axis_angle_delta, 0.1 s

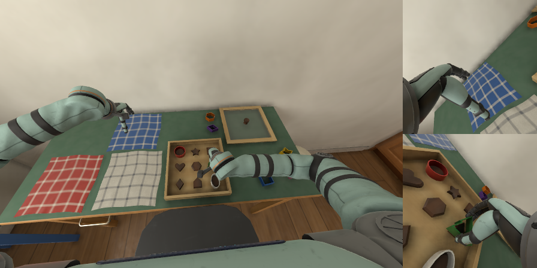R 367 -81 846, 1 -1 -100, 100 2 1, 42, tips 13 7 105, 18 61 105, 3 62 105. L 501 252 998, 0 0 -100, -100 0 0, 81, tips 13 10 103, 18 -89 104, 3 -90 105. Base. Head -5 50. Camera 104 -6 1423, 59 -6 -81, -9 -100 1

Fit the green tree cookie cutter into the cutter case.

right position: 0.0 0.0 -0.5; rotation: 0.87 0.38 0.32 0.1; gripper: 2.7; thumb: 0.0 1.0 0.0; index: -0.1 -0.6 -0.1; middle: 0.1 -0.5 -0.1
base: 0.0 0.0 0.0
